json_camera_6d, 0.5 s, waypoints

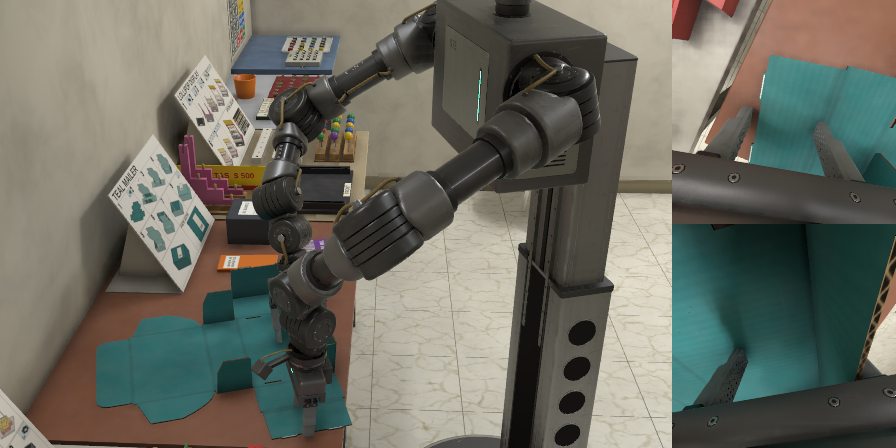R -72 226 1734, 10 99 13, 97 -13 21, 86. L -58 343 1497, -5 87 49, -25 -49 84, 68. Camera 1006, -1 -89 -45
{"right": {"position": [-0.072, 0.226, 1.734], "rotation": [-0.226, -0.106, 0.968, 0.969, -0.128, 0.213], "gripper": 0.086}, "left": {"position": [-0.058, 0.343, 1.497], "rotation": [-0.967, 0.077, -0.242, -0.248, -0.486, 0.838], "gripper": 0.068}}

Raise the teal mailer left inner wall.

{"right": {"position": [-0.072, 0.235, 1.739], "rotation": [-0.219, -0.104, 0.970, 0.966, -0.164, 0.200], "gripper": 0.086}, "left": {"position": [-0.062, 0.347, 1.506], "rotation": [-0.967, 0.078, -0.241, -0.248, -0.486, 0.838], "gripper": 0.068}}
